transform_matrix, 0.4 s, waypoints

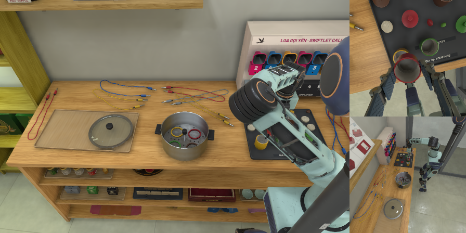R 415 66 169, 1 -1 -100, 0 -100 1, 55. Base. Camera -319 443 1006, 68 4 -73, 3 -100 -3
matrix: 1.000 -0.004 0.007 0.415 -0.004 -1.000 -0.008 0.066 0.007 0.008 -1.000 0.169; gripper: 0.055
base: 0.000 0.000 0.000

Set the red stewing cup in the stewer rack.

matrix: 0.962 -0.271 0.007 0.445 -0.271 -0.962 0.005 0.219 0.005 -0.006 -1.000 0.177; gripper: 0.050
